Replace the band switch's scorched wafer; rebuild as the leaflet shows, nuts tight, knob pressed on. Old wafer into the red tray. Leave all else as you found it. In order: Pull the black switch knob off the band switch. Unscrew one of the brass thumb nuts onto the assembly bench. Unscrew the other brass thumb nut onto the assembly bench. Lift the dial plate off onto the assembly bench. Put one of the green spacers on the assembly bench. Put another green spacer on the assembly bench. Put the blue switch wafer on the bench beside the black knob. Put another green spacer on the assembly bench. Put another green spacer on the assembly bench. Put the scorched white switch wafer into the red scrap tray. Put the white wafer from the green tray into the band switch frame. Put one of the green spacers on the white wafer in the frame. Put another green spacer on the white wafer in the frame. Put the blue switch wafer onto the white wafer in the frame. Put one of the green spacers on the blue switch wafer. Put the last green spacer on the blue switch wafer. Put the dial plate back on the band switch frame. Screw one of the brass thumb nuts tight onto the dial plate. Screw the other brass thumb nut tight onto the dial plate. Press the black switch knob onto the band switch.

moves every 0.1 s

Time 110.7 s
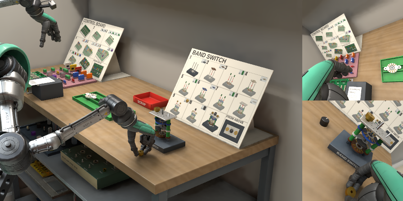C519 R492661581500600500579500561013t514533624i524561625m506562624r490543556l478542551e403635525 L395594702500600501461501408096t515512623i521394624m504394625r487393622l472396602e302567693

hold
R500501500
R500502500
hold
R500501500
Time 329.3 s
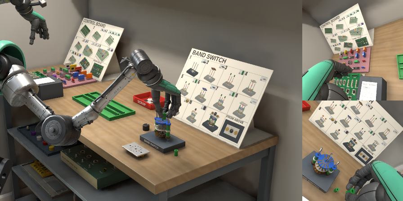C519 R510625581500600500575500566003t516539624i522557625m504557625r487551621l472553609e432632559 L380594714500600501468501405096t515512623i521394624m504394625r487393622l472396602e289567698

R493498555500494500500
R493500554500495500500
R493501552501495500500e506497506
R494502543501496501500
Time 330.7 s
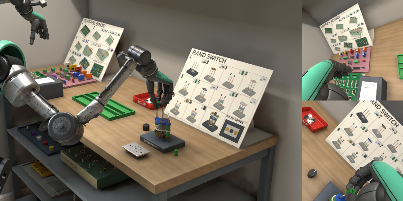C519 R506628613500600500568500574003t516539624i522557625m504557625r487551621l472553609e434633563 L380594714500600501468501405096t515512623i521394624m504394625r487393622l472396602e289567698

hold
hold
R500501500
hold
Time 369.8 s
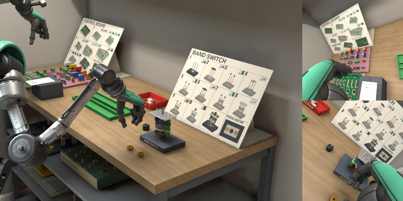C519 R483642594500600500580500561028t515525625i524568625m506568626r490540566l479539559e407646550 L380594714500600501468501405096t515512623i521394624m504394625r487393622l472396602e289567698

R498533499i500501500
R499523500l500500501
R500512500
hold
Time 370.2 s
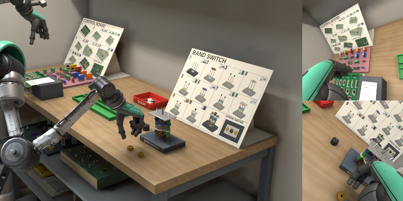C519 R483651594500600500579500561028t515525625i524568625m506568625r490540566l479539560e401649551 L380594714500600501468501405096t515512623i521394624m504394625r487393622l472396602e289567698

hold
hold
R501507500
R501515500
R501521500
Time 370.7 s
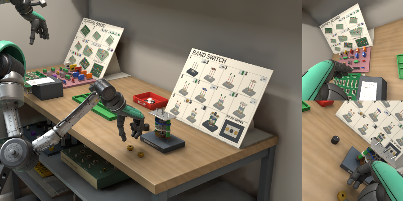C519 R483654594500600500579500561028t515525625i524568625m506568625r490540566l479539560e399650551 L380594714500600501468501405096t515512623i521394624m504394625r487393622l472396602e289567698

R500522500t500504500i500497500m500497500
R500519500t500506500i500495500m500495500
R500513500t500506500i500495500
R500506500t500505500i500495500m500495500
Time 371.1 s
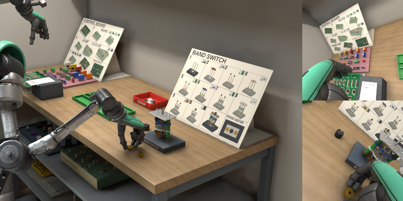C519 R483662594500600500579500561019t515530625i524564625m506564625r490540566l479539560e395652552 L380594714500600501468501405096t515512623i521394624m504394625r487393622l472396602e289567698

Rt500503499i500498500m500499500l500500499
Rt501510497i499496499m500496499r500500498l500500498
Rt501516495i499493498m500493497r500500497l501500497
Rt501517494i499492497m500491496
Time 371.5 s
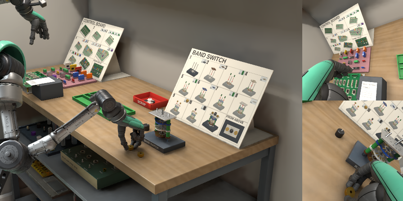C519 R483662594500600500579500561014t516533624i524562625m506563625r490540564l479539558e395652552 L380594714500600501468501405096t515512623i521394624m504394625r487393622l472396602e289567698

Rt501517494i499491497m500490496r500500497l501501497
Rr500500497
Rl500500498
R500498500m499490496r500500497l500500498
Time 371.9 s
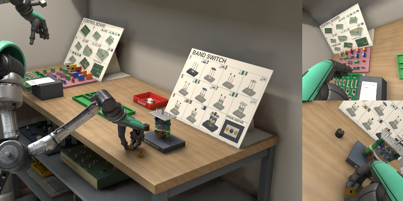C519 R483662594500600500579500561013t515534624i524561625m506563625r490540561l479540555e395652552 L380594714500600501468501405096t515512623i521394624m504394625r487393622l472396602e289567698

R500490500
R500480500r500501497l500501498
R499469500500498500500
R499462499500495500500l500501498
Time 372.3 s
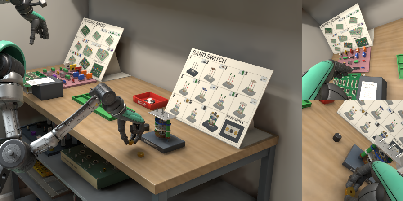C519 R483655594500600500579500561013t515534624i524561625m506563625r490541558l479541553e399650551 L380594714500600501468501405096t515512623i521394624m504394625r487393622l472396602e289567698

R500453500500491500500r499501498
R502447500500488500500
R505449504500487500500e536468490
R510457508500485501500r500502499l500501499e535465490
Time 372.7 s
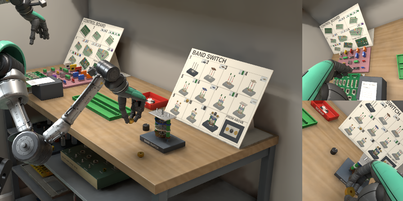C519 R484634594501600500568500573012t515534624i524561625m506563625r490541556l478541552e412641548 L380594714500600501468501405096t515512623i521394624m504394625r487393622l472396602e289567698

R515470512500478501500
R519483514500472500500
R523492518500469500500
R525496520500468500500
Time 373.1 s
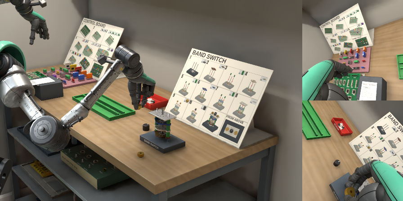C519 R491625600500600500537500593012t515534624i524561625m506563625r490543556l478542551e427630550 L380594714500600501468501405096t515512623i521394624m504394625r487393622l472396602e289567698

R527499521501468500500
R528500521501469499500
R526502520501470499500
R522504517500473499500
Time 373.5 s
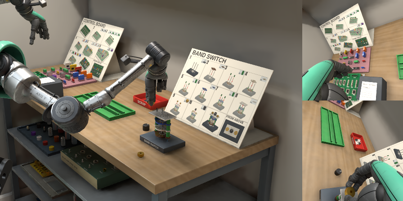C519 R501625608500600500498500600012t515534624i524561625m506563625r490543556l478542551e440617559 L380594714500600501468501405096t515512623i521394624m504394625r487393622l472396602e289567698

R514508511500483500500
R507511505
R502508501
hold
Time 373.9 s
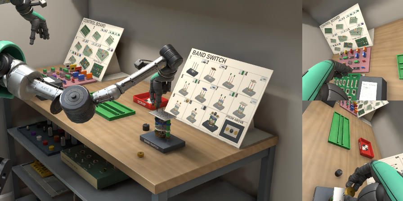C519 R506629612499600500477500597012t515534624i524561625m506563625r490543556l478542551e444612563 L380594714500600501468501405096t515512623i521394624m504394625r487393622l472396602e289567698

hold
hold
R500500500
R500501500500500499500t501515495m500490495
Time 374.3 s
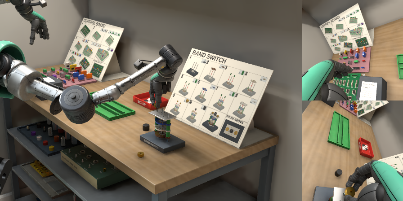C519 R506629612500600500477500597012t515534624i524561625m506563625r490543556l478542551e444613563 L380594714500600501468501405096t515512623i521394624m504394625r487393622l472396602e289567698

R501502500
hold
R500501500500499500500
hold
